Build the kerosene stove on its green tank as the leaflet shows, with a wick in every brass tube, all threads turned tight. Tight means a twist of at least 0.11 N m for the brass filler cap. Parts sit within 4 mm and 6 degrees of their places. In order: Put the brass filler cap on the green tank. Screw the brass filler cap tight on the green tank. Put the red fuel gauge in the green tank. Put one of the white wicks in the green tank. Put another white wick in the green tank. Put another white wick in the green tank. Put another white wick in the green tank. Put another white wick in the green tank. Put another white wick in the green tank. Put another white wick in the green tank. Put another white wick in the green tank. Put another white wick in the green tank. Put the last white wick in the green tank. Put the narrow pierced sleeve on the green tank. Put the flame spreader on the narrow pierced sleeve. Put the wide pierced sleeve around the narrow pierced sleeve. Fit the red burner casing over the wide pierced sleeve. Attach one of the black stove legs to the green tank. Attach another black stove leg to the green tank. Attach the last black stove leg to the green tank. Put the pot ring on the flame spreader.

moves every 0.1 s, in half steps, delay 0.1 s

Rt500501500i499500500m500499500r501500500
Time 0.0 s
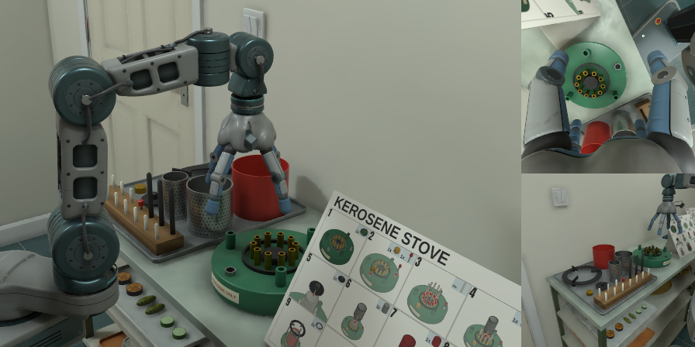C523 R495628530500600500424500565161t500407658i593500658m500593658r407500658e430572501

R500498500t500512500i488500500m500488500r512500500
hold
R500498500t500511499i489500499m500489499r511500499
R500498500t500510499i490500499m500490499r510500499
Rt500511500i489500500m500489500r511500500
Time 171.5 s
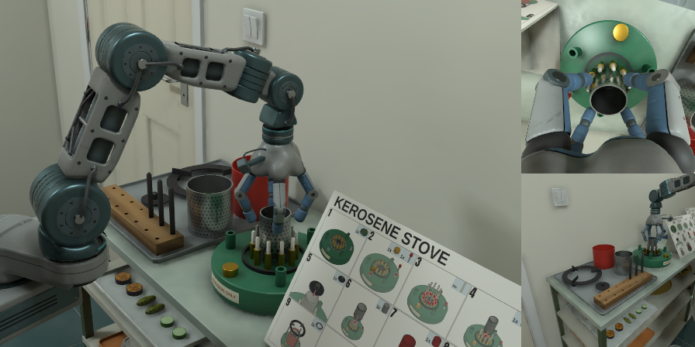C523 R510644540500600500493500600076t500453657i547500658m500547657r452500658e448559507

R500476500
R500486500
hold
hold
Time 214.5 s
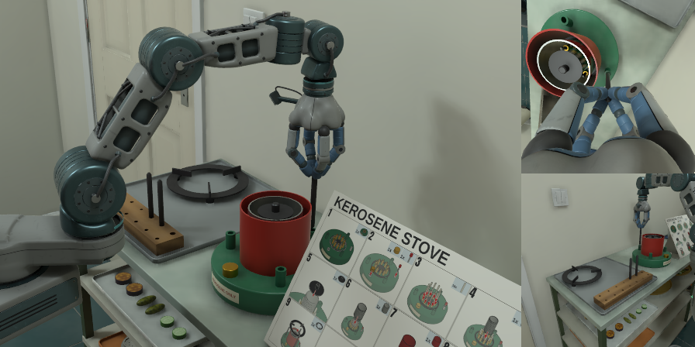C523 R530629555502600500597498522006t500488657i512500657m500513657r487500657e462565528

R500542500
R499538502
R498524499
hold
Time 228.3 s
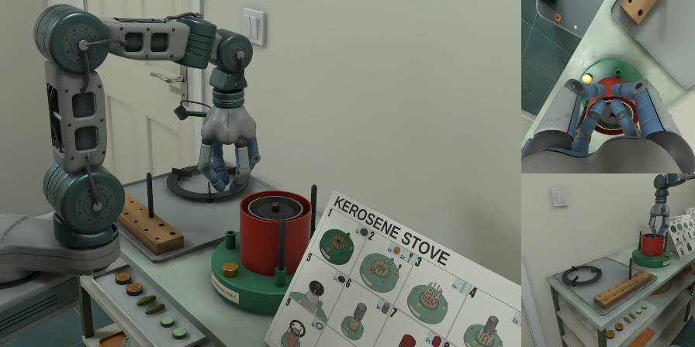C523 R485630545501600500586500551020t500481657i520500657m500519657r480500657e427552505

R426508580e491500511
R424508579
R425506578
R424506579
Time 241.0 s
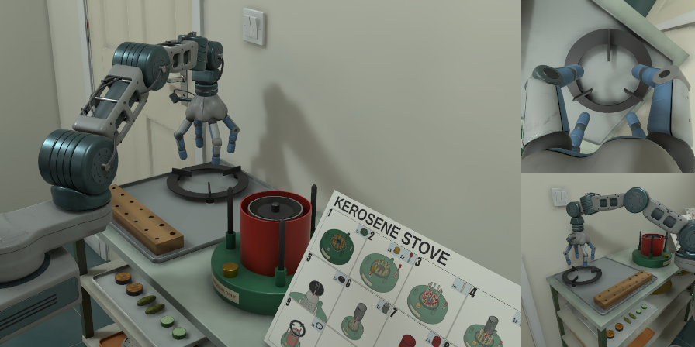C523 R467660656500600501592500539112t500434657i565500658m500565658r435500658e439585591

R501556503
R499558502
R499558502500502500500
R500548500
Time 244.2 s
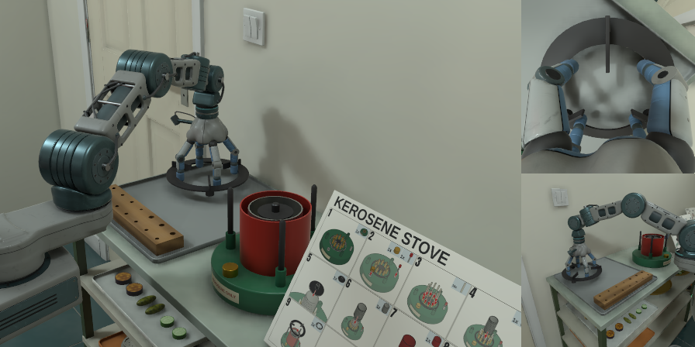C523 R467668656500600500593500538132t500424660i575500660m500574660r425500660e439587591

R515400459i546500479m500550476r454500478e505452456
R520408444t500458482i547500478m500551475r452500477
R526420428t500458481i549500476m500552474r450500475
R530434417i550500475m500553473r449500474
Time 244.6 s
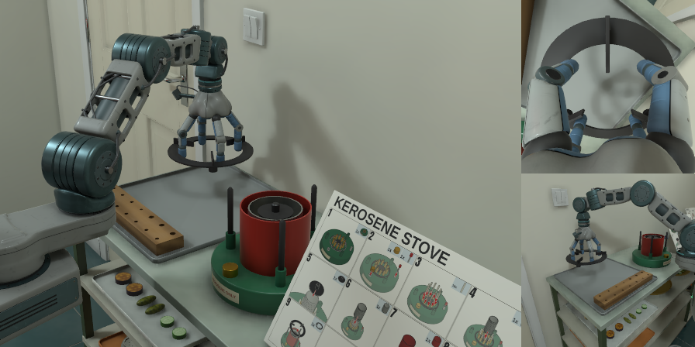C523 R471651647500600500593500538132t500424660i575500660m500574660r425500660e440578583

R535450406i552500473m500554472r448500472
R537462400500502500500i553500472r447500472
R536468397
R535468399
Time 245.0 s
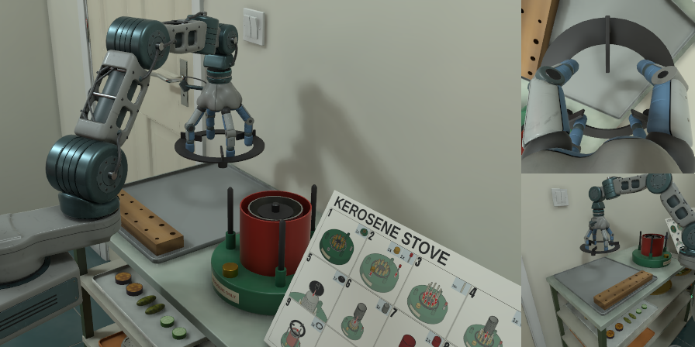C523 R478641627500600501593499537132t500424660i575500660m500574660r425500660e442567567

R537470400497502501500
R537470400
R537470400
R538470398e505482427
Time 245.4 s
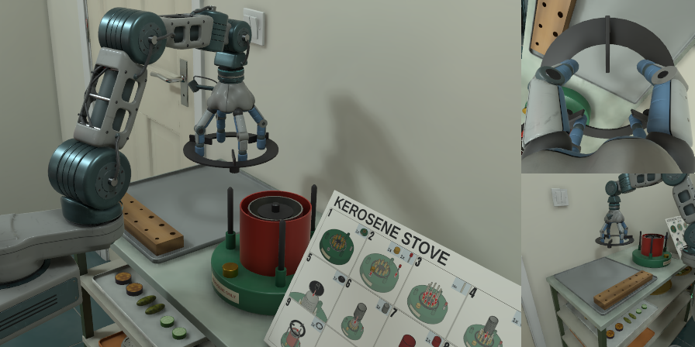C523 R487634602500600500593500537132t500424660i575500660m500574660r425500660e442559546

R537470400
R538470398499502502500
R535470399
R537470400500502500500
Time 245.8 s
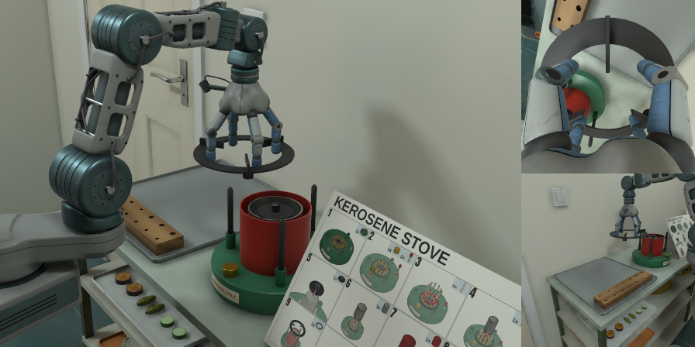C523 R494629583500600500593500536132t500424660i575500660m500574660r425500660e443556535

R535470399
R537470400
R536472402
R537474400
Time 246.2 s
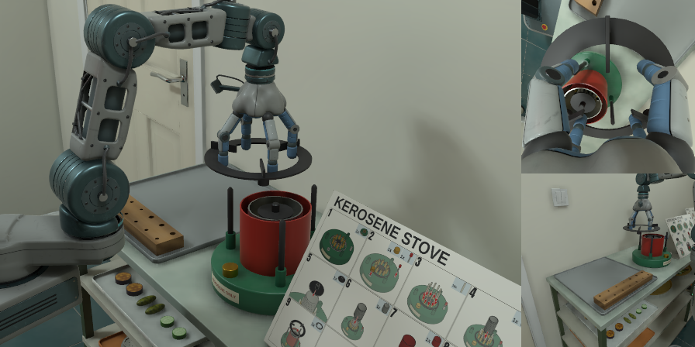C523 R502623562500600501593500536132t500424660i575500660m500574660r425500660e442554523

R535486403
R531502413498502499500
R520526444
R510542473
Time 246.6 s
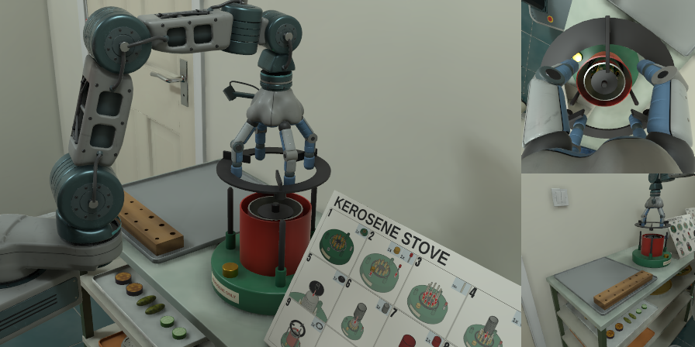C523 R509622542500600500594500535132t500424660i575500660m500574660r425500660e442554514

R503530492
R500510500
hold
hold
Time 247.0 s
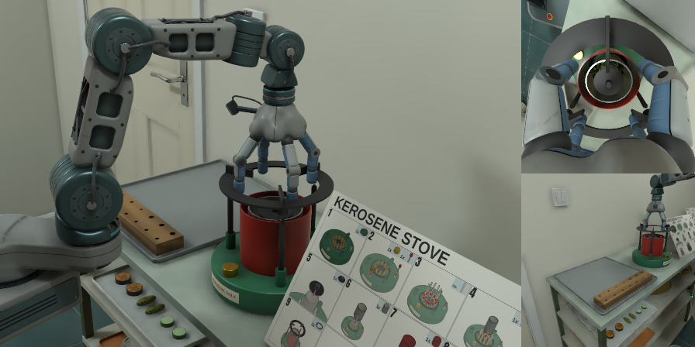C523 R510627540500600500594500535132t500424660i575500660m500574660r425500660e443554513

hold
hold
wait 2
R500512500
R502526501
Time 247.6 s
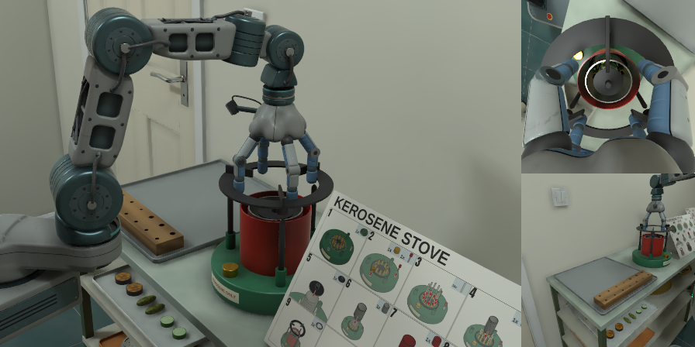C523 R510627540500600500594500535132t500424660i575500660m500574660r425500660e443554513

R502532501
R500528500e509504494
R498516499
R498504499502500501500
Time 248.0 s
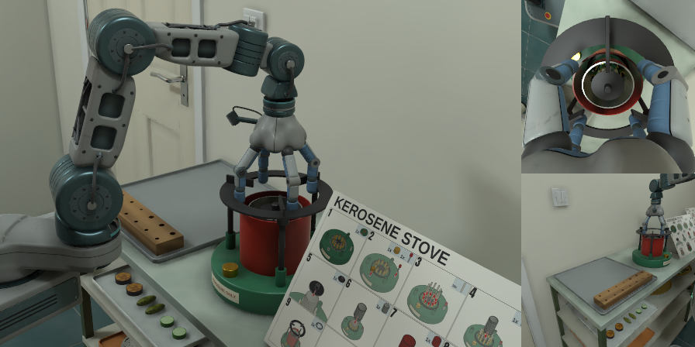C523 R510633541500600500594500535132t500424660i575500660m500574660r425500660e445555513

hold
hold
hold
Rt500477491i530500488m500531488r470500488
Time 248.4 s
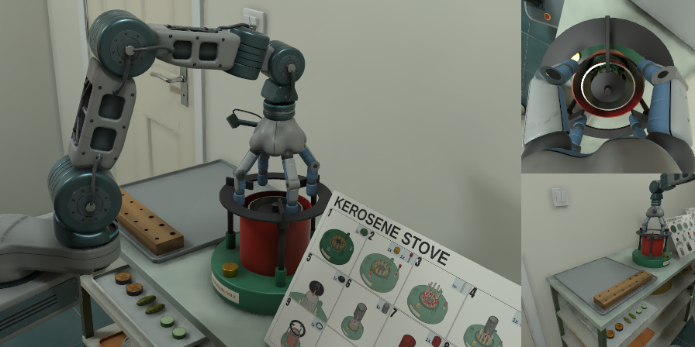C523 R510634541500600500594500535132t500424660i575500660m500574660r425500660e445555512

Rt500499496i503500496m500504496r497500496
Rt500504497i498500497m500498497r503500497
Rt500508499i493500499m500494498r507500499
Rt500506501m500494501r507500501
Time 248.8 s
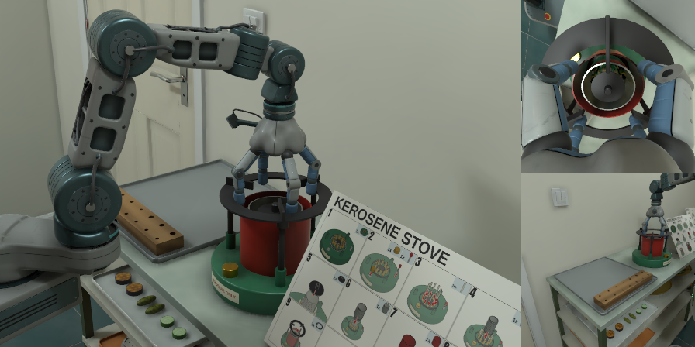C523 R510634541500600500594500535129t500426657i575500657m500574657r426500657e445555512

Rt500511501i483500501m500484501r517500501
Rt500502500i497500500m500497500r503500500
Rt500504500i495500500m500495500r505500500
Rt500498499i505500499m500505499r495500499
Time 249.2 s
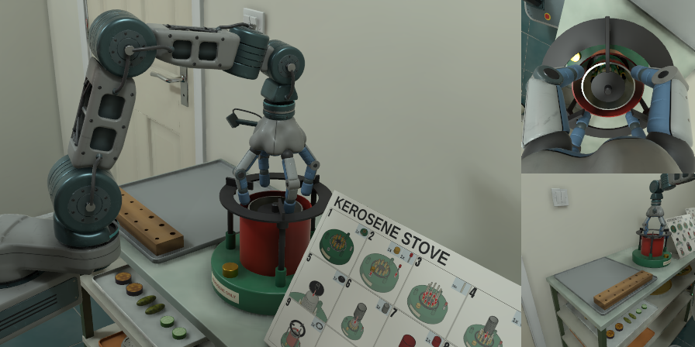C523 R510634541500600500594500535110t500434658i564500658m500563658r437500658e445555512

Rt500498500
Rt500498500
Rr498500500
R500496500
R500476500
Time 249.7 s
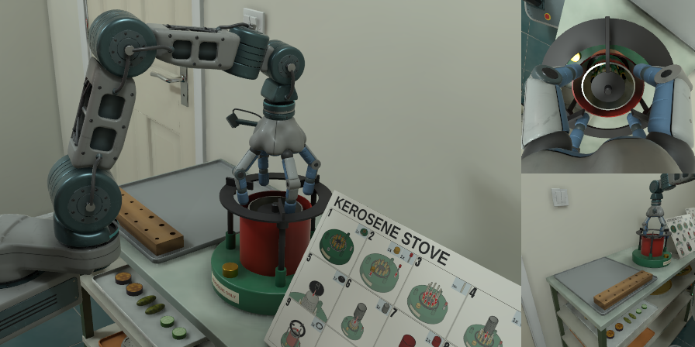C523 R510634541500600500594500535116t500433657i567500657m500567657r433500657e445555512

R500452500
R489428498
R474412495
R448418488
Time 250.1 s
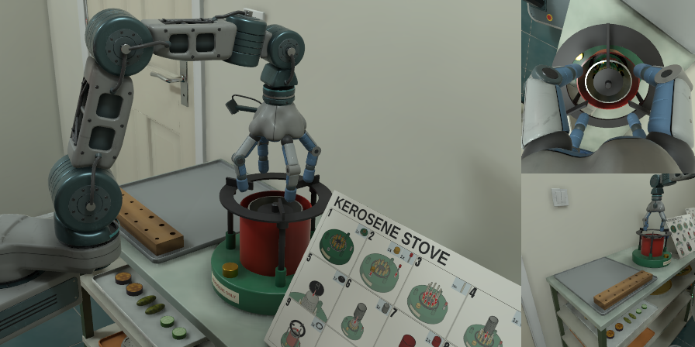C523 R509624540500600500594500535116t500433657i568500657m500567657r432500657e443554512

R421436482
R410450477
R412460478499500502500
R430472483
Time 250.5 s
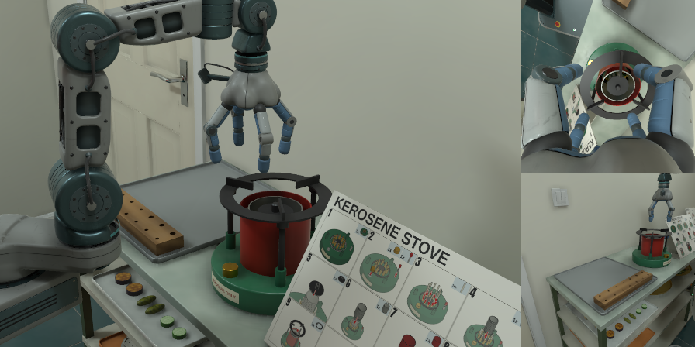C523 R495609537501600501594499535116t500433657i568500657m500567657r432500657e429552507

R450482489
R473492494
hold
hold
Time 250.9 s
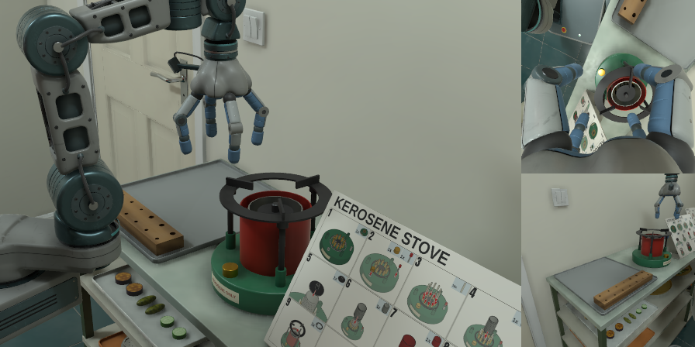C523 R483605534500600500594500535116t500433657i568500657m500567657r432500657e419552502

hold
hold
hold
hold
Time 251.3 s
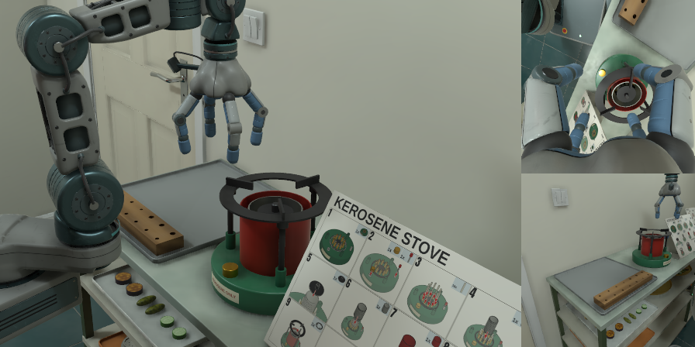C523 R483605534500600500594500535116t500433657i568500657m500567657r432500657e420552502

hold
hold
hold
hold
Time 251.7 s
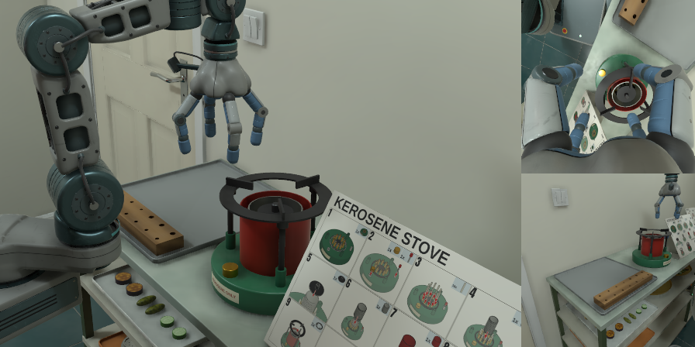C523 R483605534500600500594500535116t500433657i568500657m500567657r432500657e420552502

hold
hold
hold
hold
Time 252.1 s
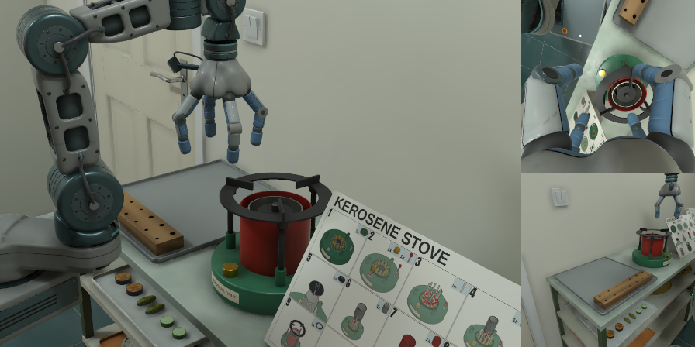C523 R483605534500600500594500535116t500433657i568500657m500567657r432500657e420552502

done
